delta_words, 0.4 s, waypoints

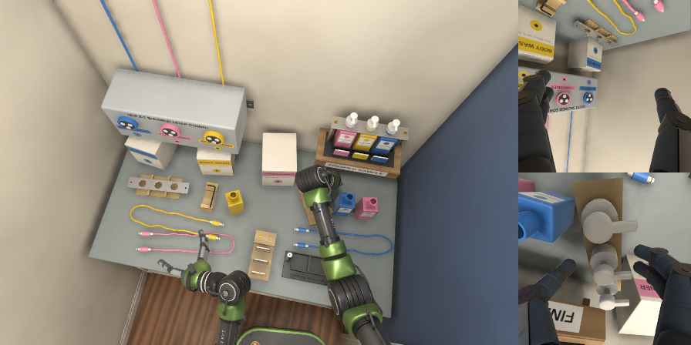R 214 1203 424, -2 99 11, -97 1 -25, 73, tips 0 -46 145, 12 45 146, -12 44 146. L -244 1115 197, -51 47 72, -82 0 -58, 126, tips 0 75 145, 12 -74 147, -12 -74 147. Base. Camera 2173, 0 93 38, 100 1 0

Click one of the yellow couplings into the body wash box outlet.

R up 45 tipaway 0 open 1t500499500i500500500m500500500 L right 0
